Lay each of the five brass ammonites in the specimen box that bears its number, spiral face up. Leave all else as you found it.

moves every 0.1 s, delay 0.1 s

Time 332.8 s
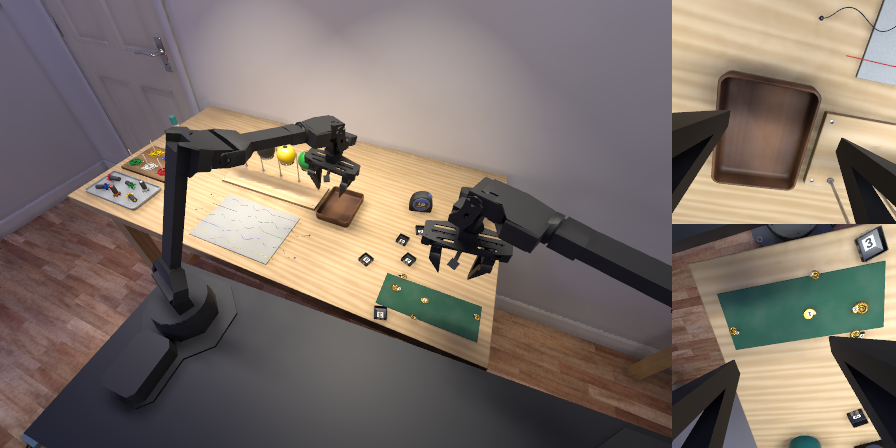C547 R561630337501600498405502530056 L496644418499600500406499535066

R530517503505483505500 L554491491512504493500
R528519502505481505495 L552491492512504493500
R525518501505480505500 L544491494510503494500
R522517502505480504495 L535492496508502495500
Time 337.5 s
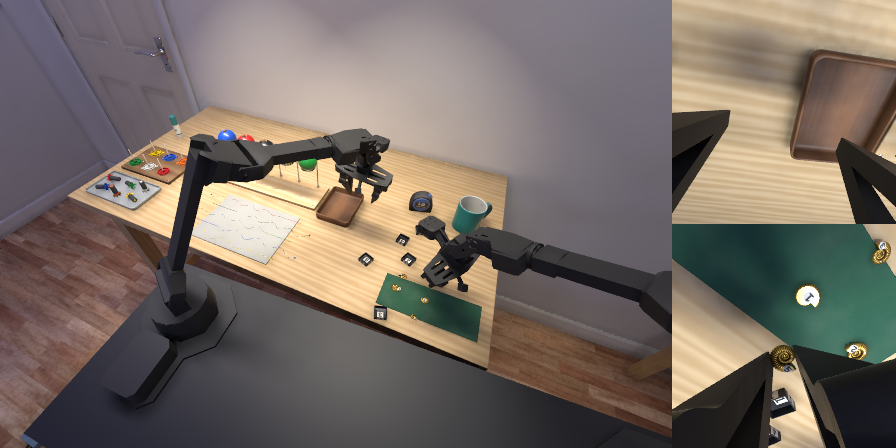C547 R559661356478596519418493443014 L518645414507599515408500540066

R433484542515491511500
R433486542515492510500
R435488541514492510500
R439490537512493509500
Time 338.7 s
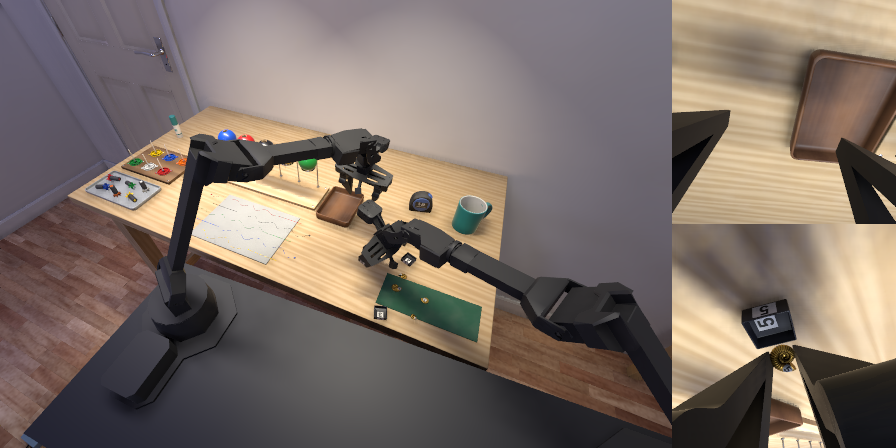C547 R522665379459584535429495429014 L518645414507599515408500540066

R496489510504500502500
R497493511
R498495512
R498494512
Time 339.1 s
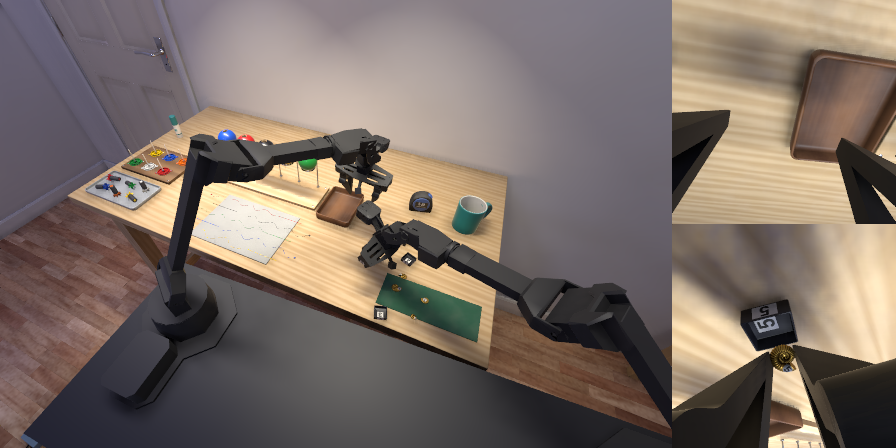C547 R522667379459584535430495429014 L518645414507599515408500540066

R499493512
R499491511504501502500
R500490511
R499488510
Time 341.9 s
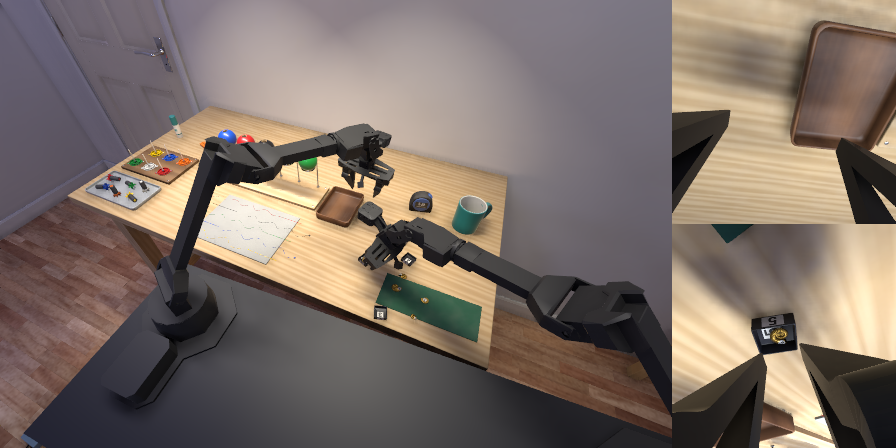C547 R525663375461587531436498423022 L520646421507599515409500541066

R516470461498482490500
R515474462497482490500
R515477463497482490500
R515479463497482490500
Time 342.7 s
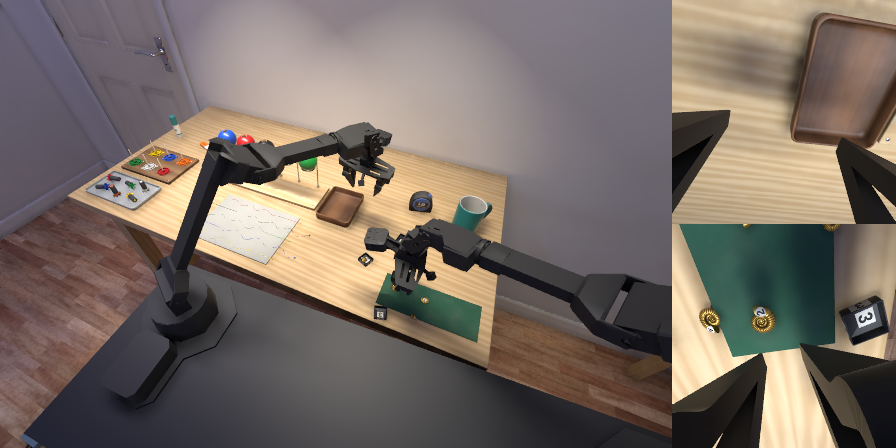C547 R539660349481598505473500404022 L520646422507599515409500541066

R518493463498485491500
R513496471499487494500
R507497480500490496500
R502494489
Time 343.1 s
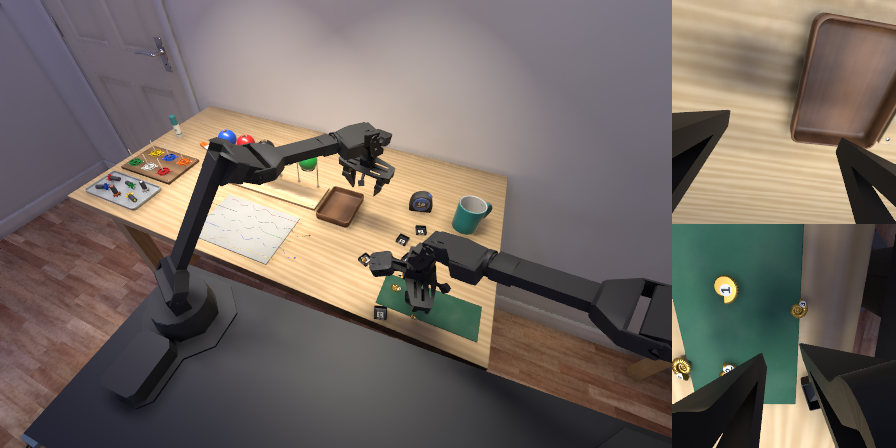C547 R545663339491600498487497401022 L520646422507599515409500541066

hold
R497486499503498502500
hold
R496485501504499503500
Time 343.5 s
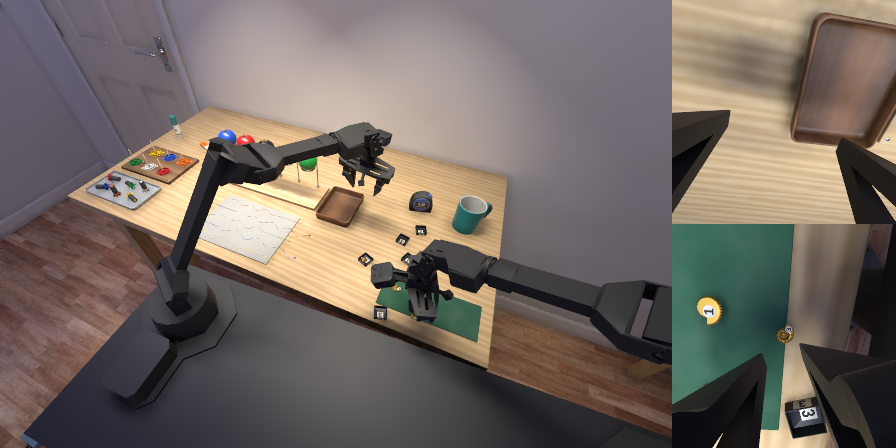C547 R547666336495600496491496400022 L520646422507599515409500541066

R496490501507502502500
R497497501511505501500
R498508499513507499500
R498515497512506498500
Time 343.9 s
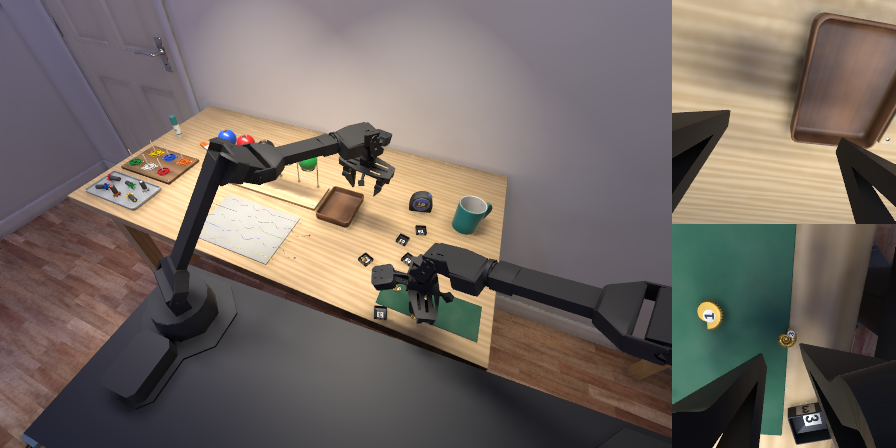C547 R548668336495600500488499401022 L520646422507599515409500541066

R498513497
R498509499505501500500
R498506500
R499505500
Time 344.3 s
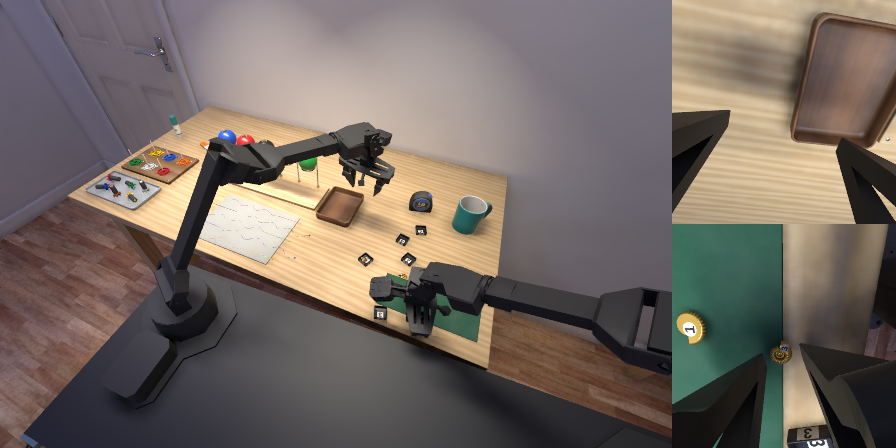C547 R548674335498600509483509402022 L520646422507599515409500541066

R498501500
hold
R498499500501500500495
hold
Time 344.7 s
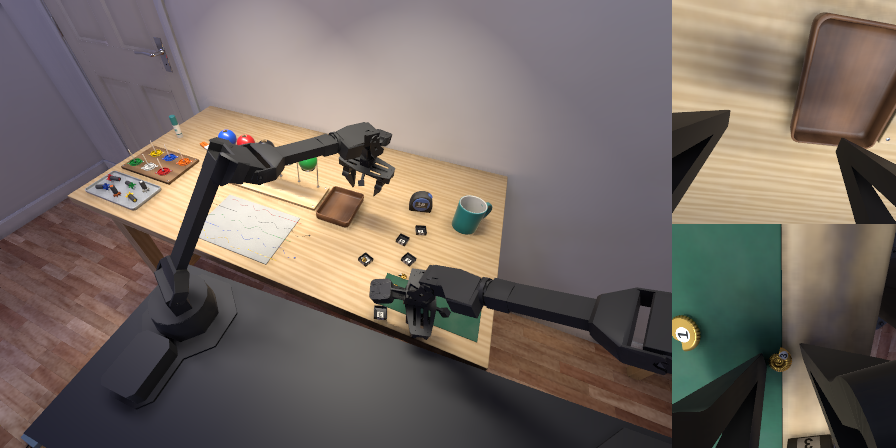C547 R548675335498600510483509402022 L520646422507599515409500541066

R498499500501500501495
hold
R497499498500501501496
hold
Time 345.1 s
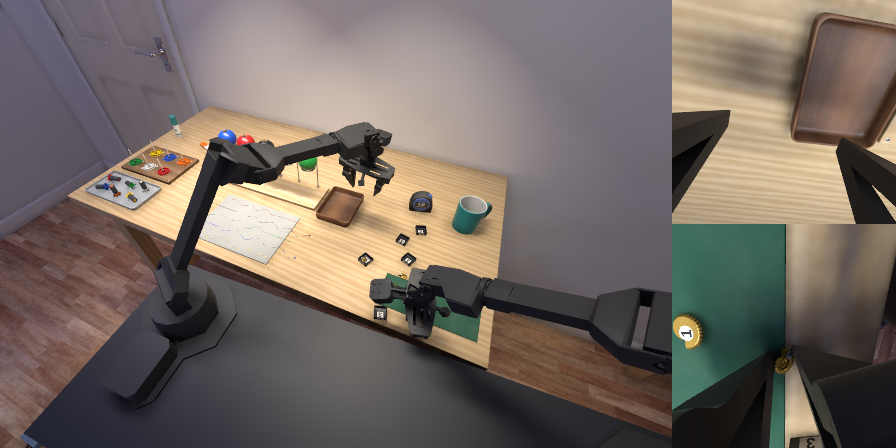C547 R548675336499599511483510402013 L520646422507599515409500541066

R497499497500500501497
hold
R497500497500500500500
hold
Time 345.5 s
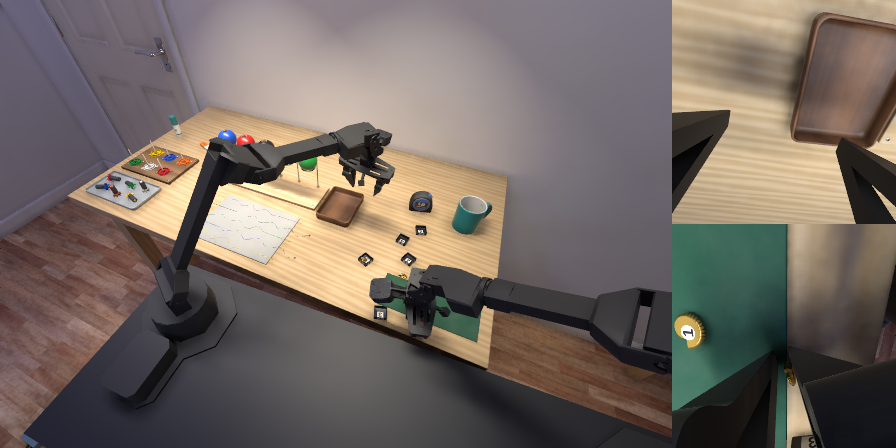C547 R548675336498599511483510402008 L520646422507599515409500541066

hold
hold
R496489504502500502504 L502487502
hold
R496489505502500502497
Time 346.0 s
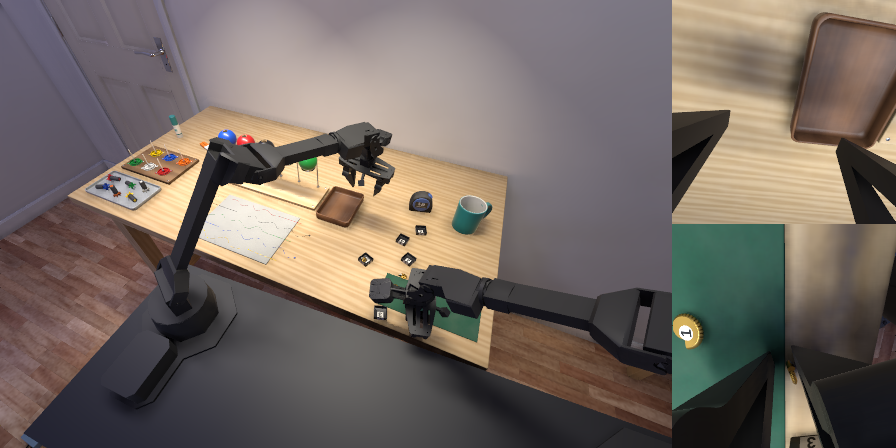C547 R548675336499599511483510402012 L520646422507599515409500541066

hold
hold
hold
hold
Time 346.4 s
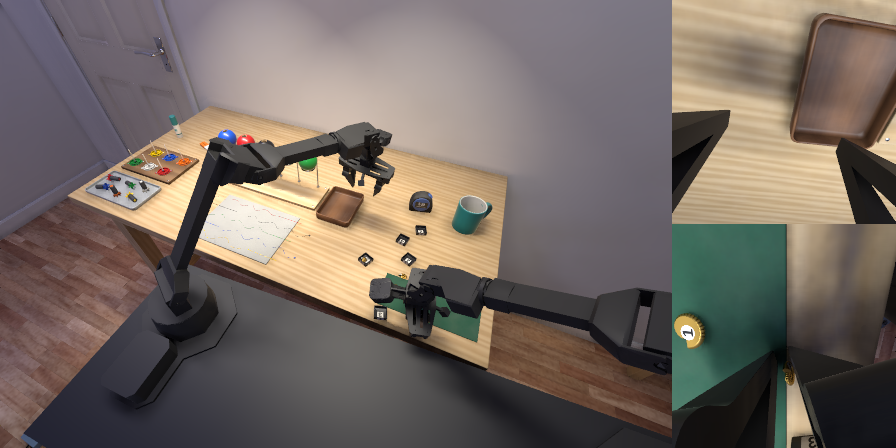C547 R548675336499599511483511402008 L520646422507599514409500541066

hold
R495488505
hold
R494488505
R494488506503500503500
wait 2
R494489505502500502500
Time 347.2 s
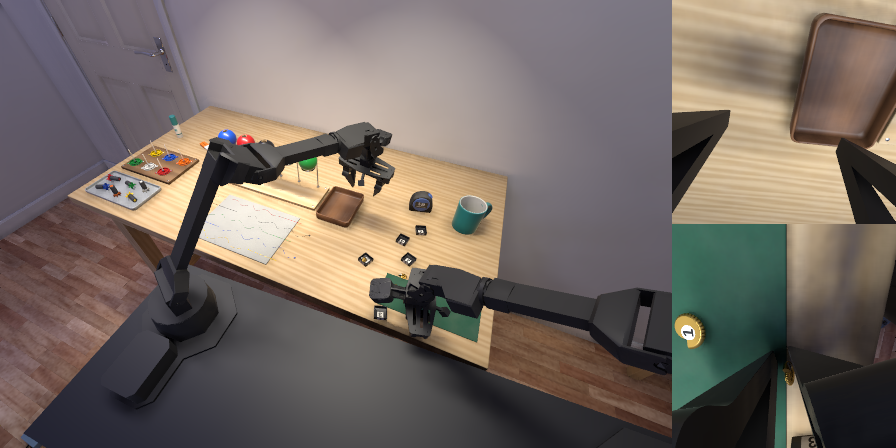C547 R548675336499599511483511402008 L520646422507599514409500541066

R494490506501500501500
R494489507
R494489509
R494489509
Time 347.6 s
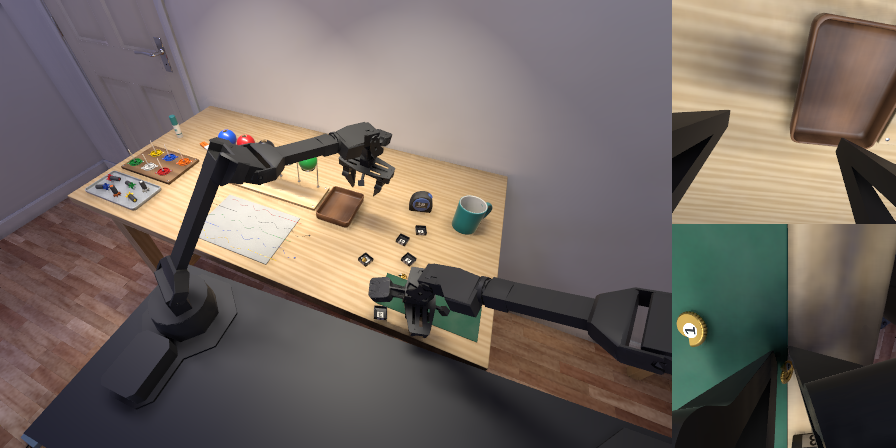C547 R548674336499599510482510402009 L520646422507599514409500541066

R495490510
hold
R496491508502500502497
hold
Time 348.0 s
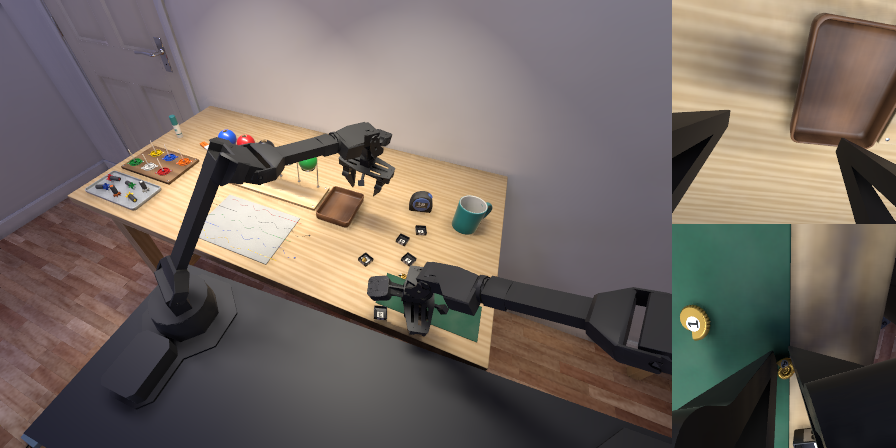C547 R547674337500599510483510402008 L520646422507599514409500541066

hold
R498492509502501502504
hold
R498492509
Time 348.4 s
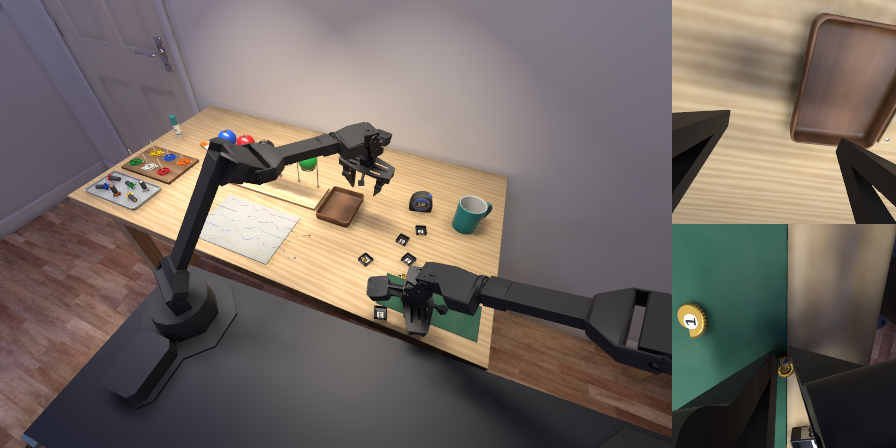C547 R547674336499600510483510402008 L520646422507599514409500541066

hold
hold
R495482508503505504500
R493474507502510505514
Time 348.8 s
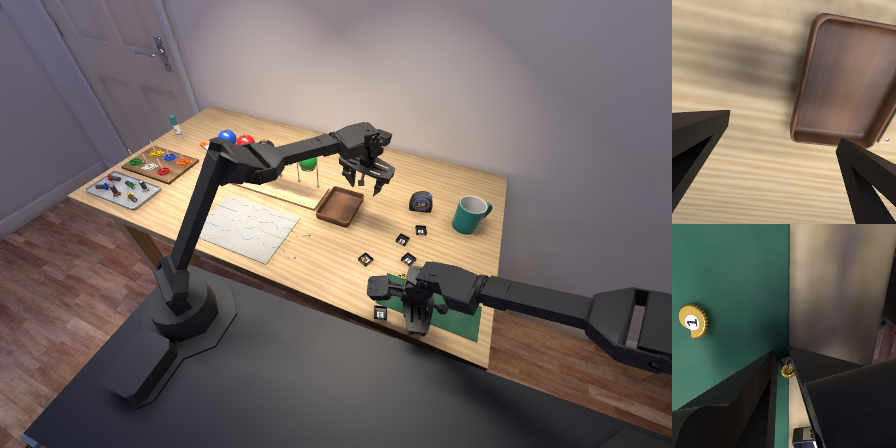C547 R547674337499600510483510402008 L520646422507599514409500541066

R494477506501517504500
R494481506500521503500
R495484507500523503500
R494486507500523504500
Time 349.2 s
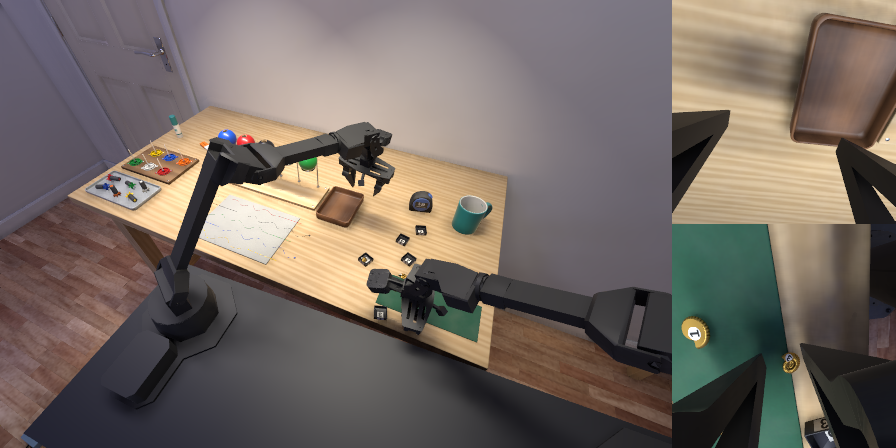C547 R547672336501600508465508406022 L520646422507599514409500541066

R495488507500524504500
R496489507499524503500
R497488508499524503500
R497488508499524503500
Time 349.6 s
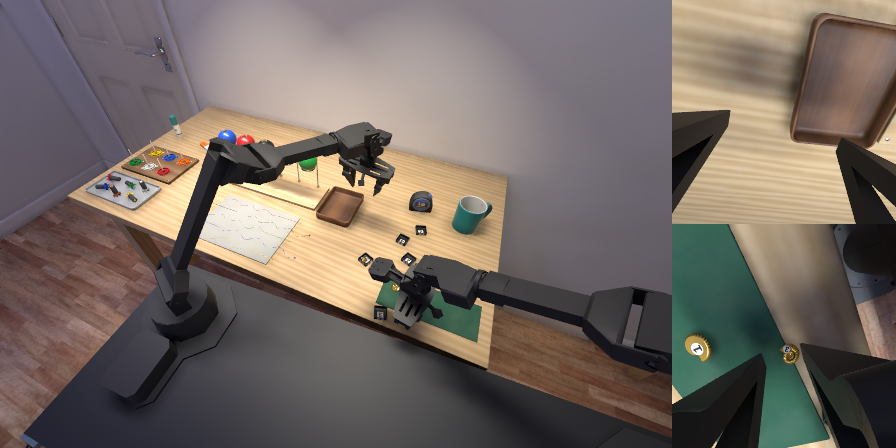C547 R546671336501600506442505419022 L520646422507599514409500541066

R497488508500524503500
R496488508500524503500
R496488508500524503500
R496488508500524504500
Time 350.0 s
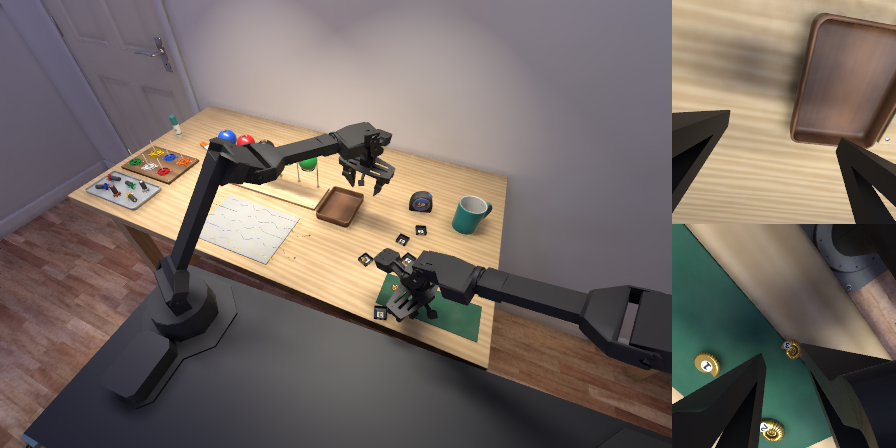C547 R546670337501600503423503436022 L520646422507599515409500541066

R497488508500524504500
R497488508499524504500
R496488507499525503500
R496488507499525503500
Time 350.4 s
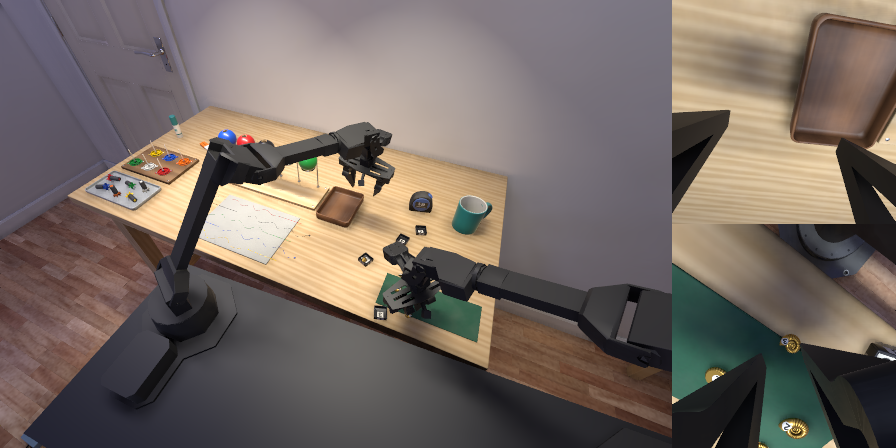C547 R546669337500600501409500459022 L520646422507599515409500541066

R496488507500524503500
R496488507500524503500
R497487507500524504500
R497485507500524504500
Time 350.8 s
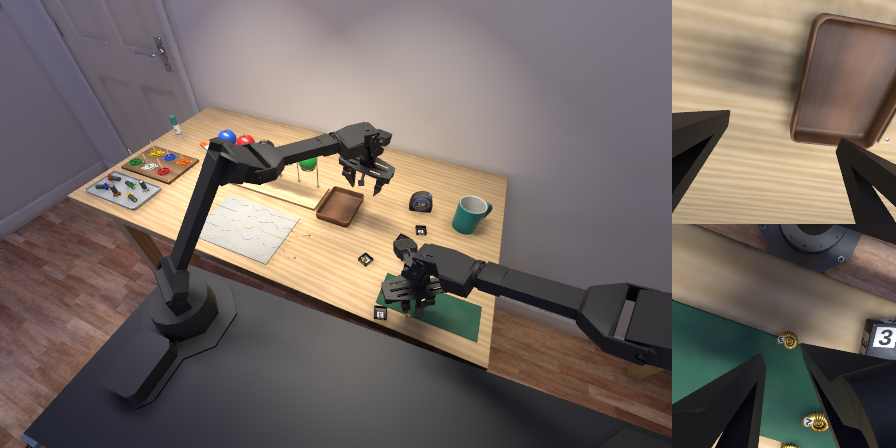C547 R546668337499600499401499485022 L520646422507599515409500541066

R496480508501524505500
R495475509501524505500
R494473509502524506500
R494472509502524506500
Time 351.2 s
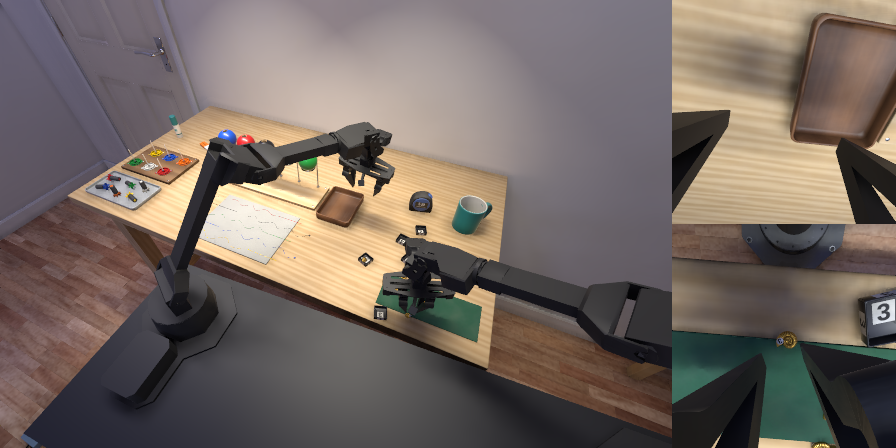C547 R545667337498600496401498515022 L520646422507599515409500541066

R494473509502524506500
R494474508502523506500
R495475508502517505500
hold
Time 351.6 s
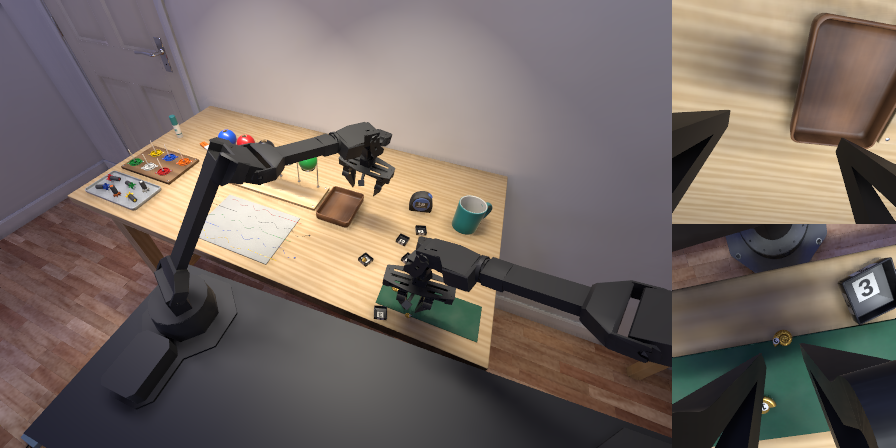C547 R545666337495600496407497537022 L520646422507599515409500541066

hold
hold
R499493507502501503500
R501507505501501502500
R502515504501501501500
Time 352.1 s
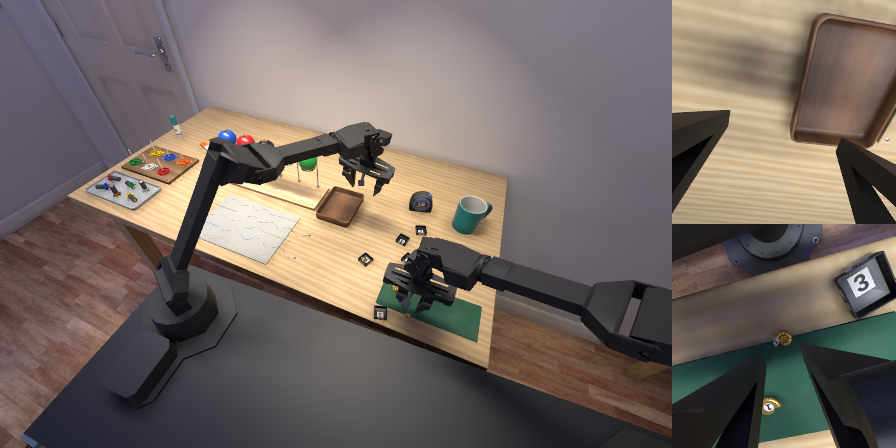C547 R545666337495600495409497541022 L520646422507599515409500541066

R504520501
R502516501
R501511502
R500507503
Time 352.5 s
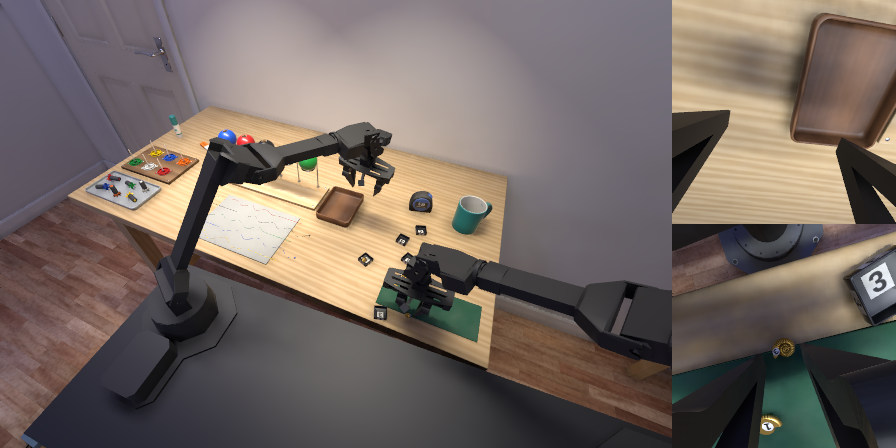C547 R545672337495600495409497542022 L520646422507599515409500541066

R500504503
hold
hold
R501499503501500501495
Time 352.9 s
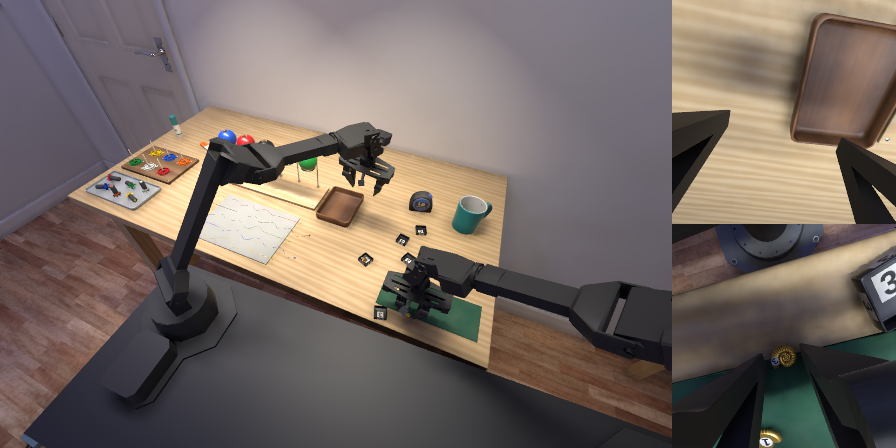C547 R545674337494600495409497542022 L520646422507599515409500541066

hold
R501499503500500500495
hold
R501499503500500500495
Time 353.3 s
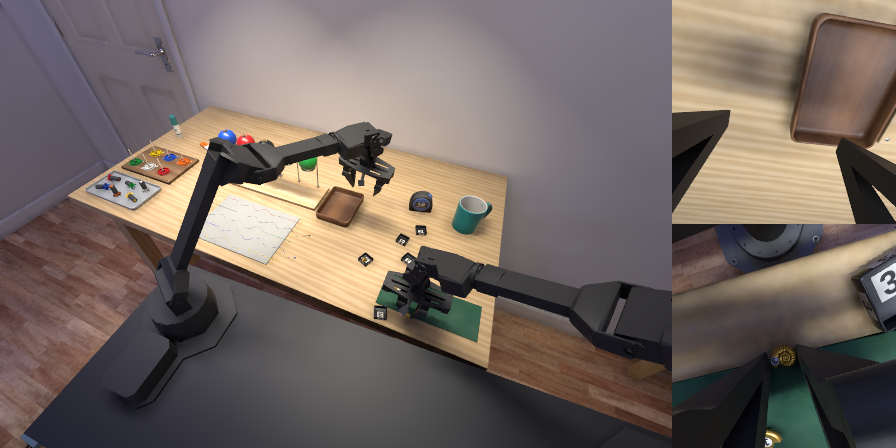C547 R545674337494600495409497542016 L520646422507599515409500541066

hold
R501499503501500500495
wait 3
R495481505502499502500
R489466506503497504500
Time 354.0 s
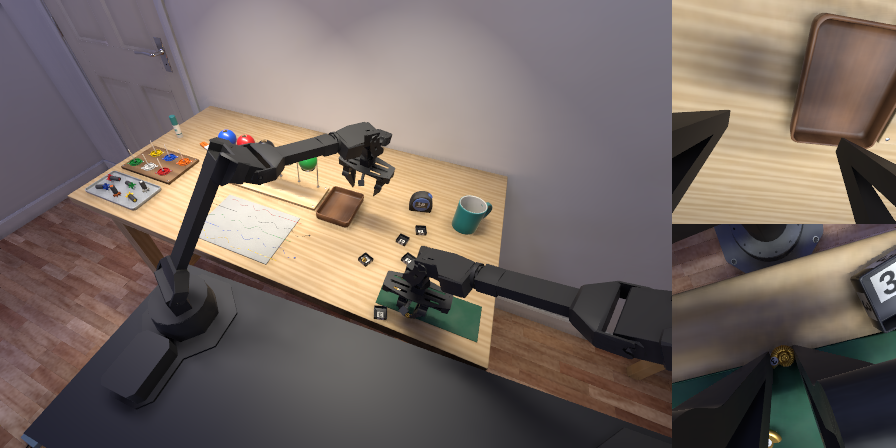C547 R545674337494600495409497542014 L520646422507599515409500541066

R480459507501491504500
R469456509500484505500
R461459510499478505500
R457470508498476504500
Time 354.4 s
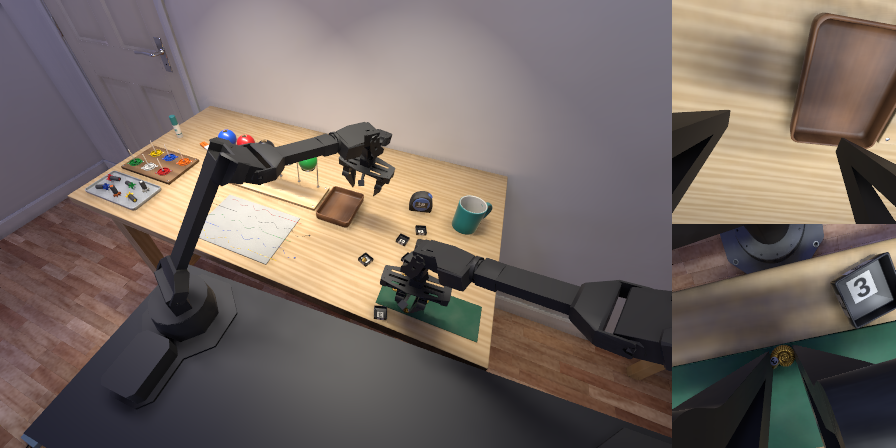C547 R543667339493600494406496535014 L520646422507599515409500541066

R460480506498479504500
R466488505499485503500
R476492504500491503500
hold
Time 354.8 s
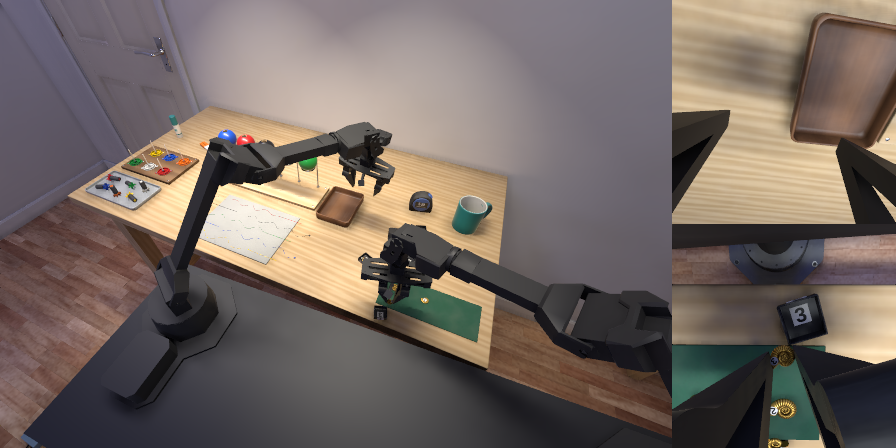C547 R532663341494599488401495513014 L520646422507599515409500541066

hold
hold
R494497499501499502500
R495506497501500501500
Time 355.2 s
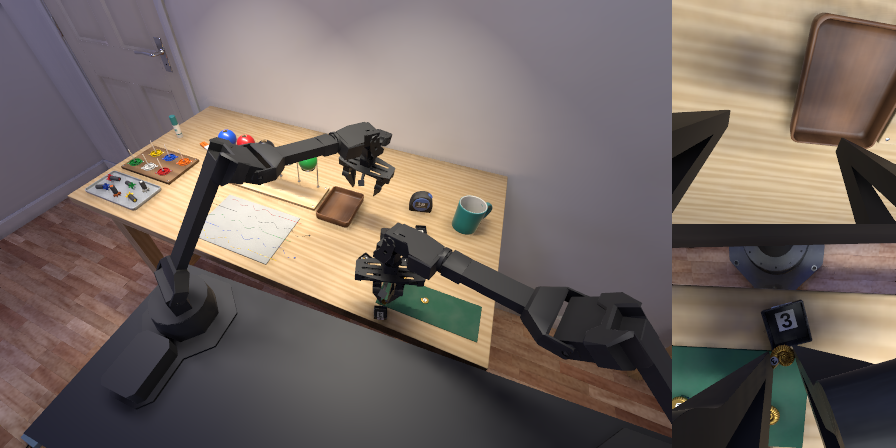C547 R529664341494599487401495510014 L520646422507599515409500541066

R494511495
R495513493
R494511493
R494508495
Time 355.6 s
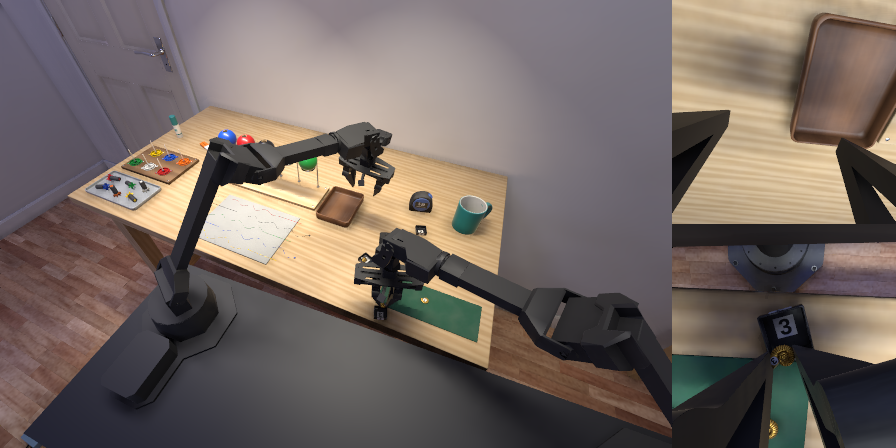C547 R529668340494599487401495510014 L520646422507599515409500541066

R495506497501501501500
R495503497
R495501498
R495499498
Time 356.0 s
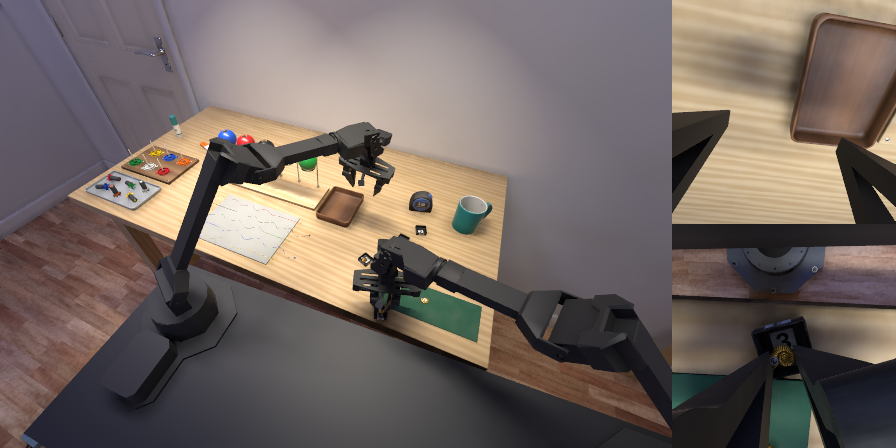C547 R529672339494599487401495511014 L520646422507599515409500541066

R495498497
R496496498
R495491500502499502500
R495485502
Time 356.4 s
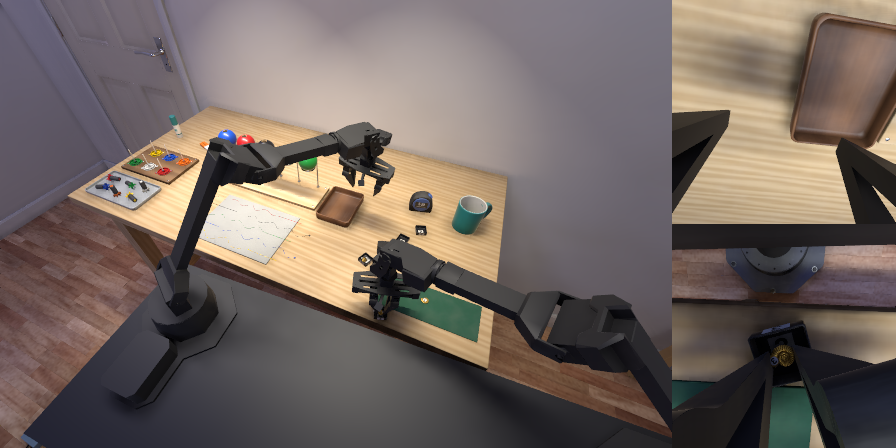C547 R528673339494599487401495511014 L520646422507599515409500541066

R495484502503499503500
hold
R494484503
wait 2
R495483502503499503510
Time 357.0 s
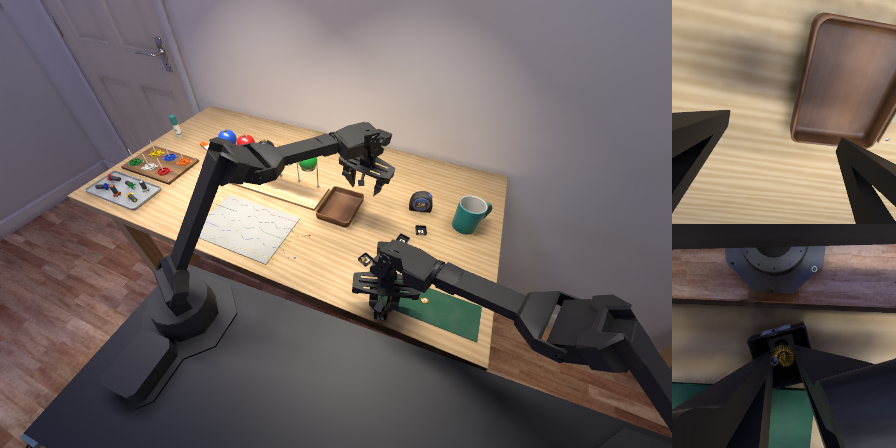C547 R528674339494599488401495511014 L520646422507599515409500541066

R495483502503499503504
hold
R495482502
hold
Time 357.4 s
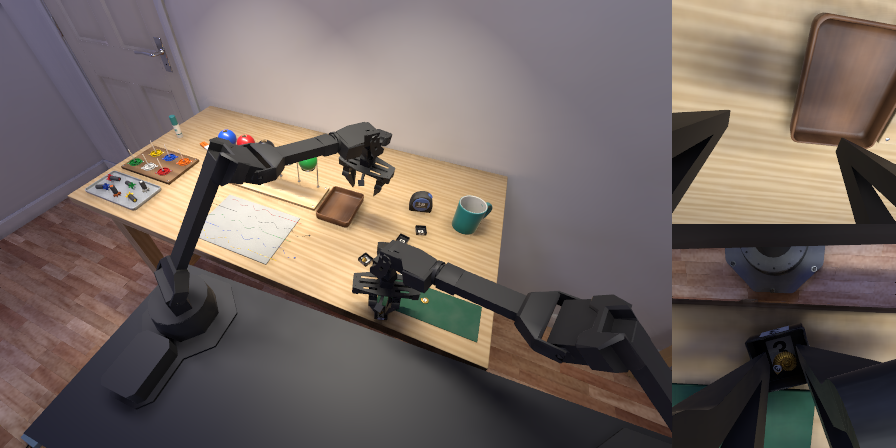C547 R528674339494599488401495511018 L520646422507599515409500541066

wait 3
R494481503503499502497
hold
R493479504503500503500
R491474506504500505500
R490472506504501506500
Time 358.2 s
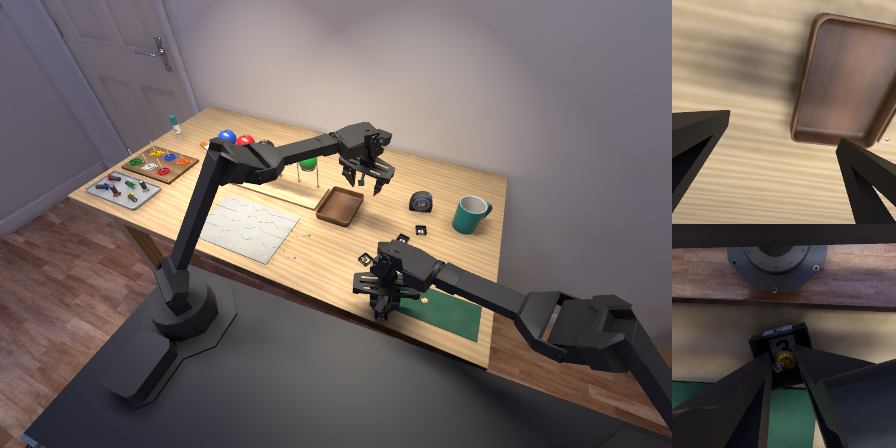C547 R529674339494599488401496511015 L520646422507599515409500541066

R490471507
R491471507
hold
hold
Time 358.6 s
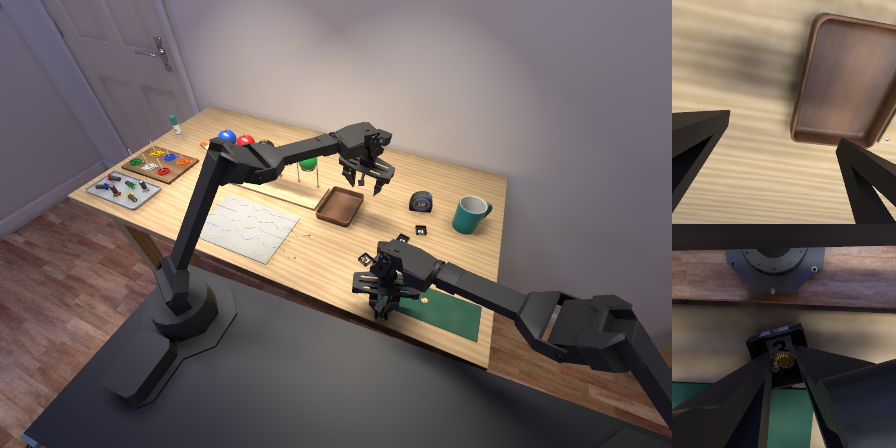C547 R528673339494599487401495511015 L520646422507599515409500541066

R492472507504500505503
hold
hold
hold
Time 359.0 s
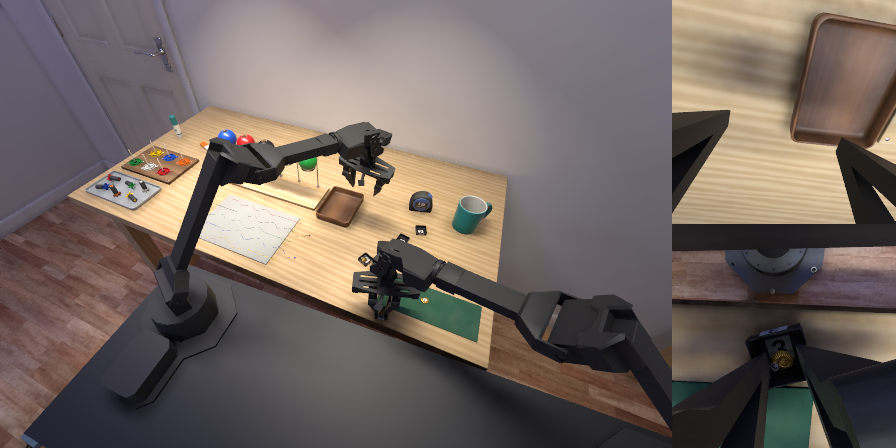C547 R528673339493599487401495511018 L520646422507599515409500541066

hold
R495466507 L507482489502502497500
R499458507505500504500 L512478474502504497500
R512450505506499504500 L520477456501509498500
R528448503508498503500 L527475443500513498500
R545454501509496502500 L531481437499517499500
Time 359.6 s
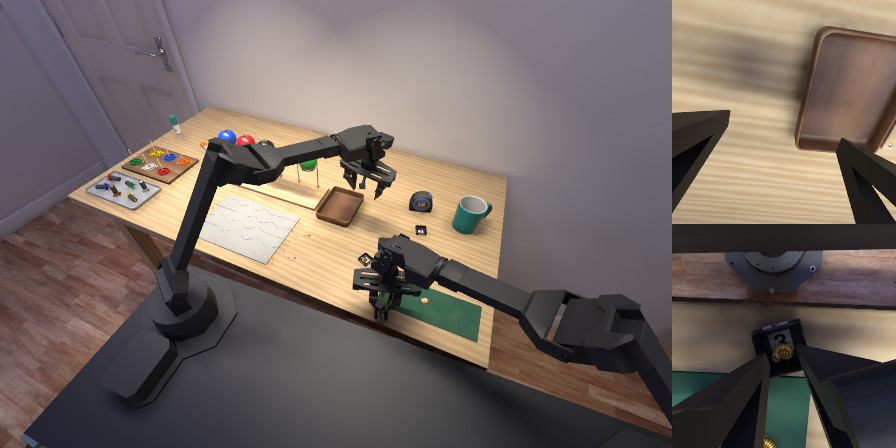C547 R529669339493599489401494510018 L522646417506599514410500543066

R557462501511496502500 L531486436498518500500
R565470499512496501500 L530489437497519501500
R569475497513496501500 L529491437496519502500
R570479496513495501500 L530492437496518502500
